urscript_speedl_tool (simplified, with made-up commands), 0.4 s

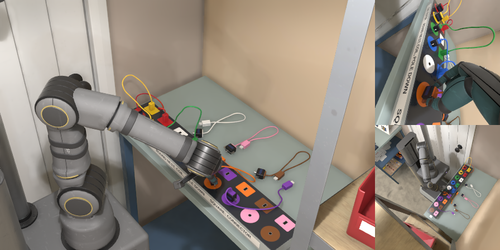R 72 917 880, 32 94 8, -15 -3 99, 10, tips 10 23 104, 14 54 105, 6 38 53. Base. Camera 1838, 1 65 76, 100 -1 0

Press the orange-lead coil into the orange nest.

speedl(in_tool([0.003, -0.001, 0.008, 0.00, -0.01, 0.00]), a=5)
rq_move(255)
set_thumb([0.000, 0.000, 0.000])
set_index([0.000, 0.000, 0.000])
set_middle([0.000, 0.000, 0.000])
set_base([0.000, 0.000, 0.000])
